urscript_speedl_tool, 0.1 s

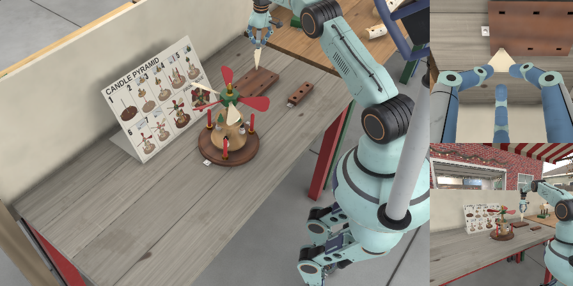R 172 989 1455, 1 100 -1, -93 1 -36, 26, tips 0 -21 147, 18 10 147, -18 10 146. Base. Camera 1149, -1 74 67, 100 1 0

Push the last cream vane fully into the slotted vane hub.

speedl(in_tool([0.002, 0.001, 0.120, 0.00, 0.00, 0.00]), a=5)
rq_move(208)
set_thumb([0.000, 0.000, 0.000])
set_index([0.000, 0.000, 0.000])
set_middle([0.000, 0.000, 0.000])
set_base([0.000, 0.000, 0.00])
